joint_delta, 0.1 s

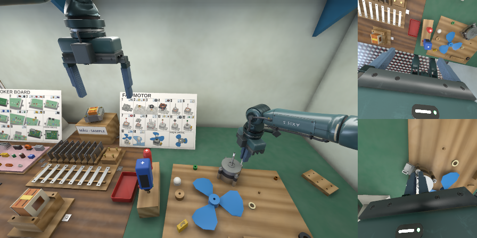R joints 91 34 -109 69 -83 73 110, 567 -244 116, 0 -1 -100, -97 -25 0, 8. L joints 137 36 -116 86 126 -97 44, 459 205 440, 0 0 -100, 0 -100 0, 110. Torso joints 437. Base. Camera 118 5 585, 84 4 -54, 5 -100 0

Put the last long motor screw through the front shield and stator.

R499500500500500499500492
